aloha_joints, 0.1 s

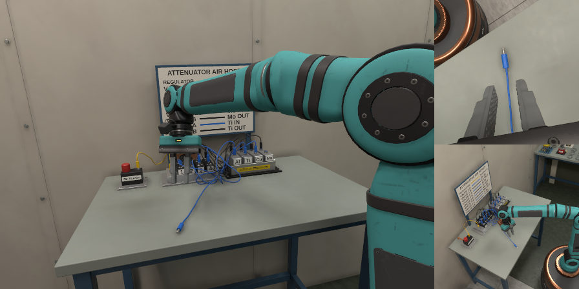R joints -19 1 95 13 98 43, 571 231 128, -30 13 -94, 39 92 0, 24. Camera -80 308 380, 93 -27 -24, -29 -96 -4
[-0.336, 0.021, 1.653, 0.226, 1.711, 0.744, 0.22]

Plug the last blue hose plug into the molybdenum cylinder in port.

[-0.356, 0.005, 1.710, 0.290, 1.724, 0.779, 0.22]
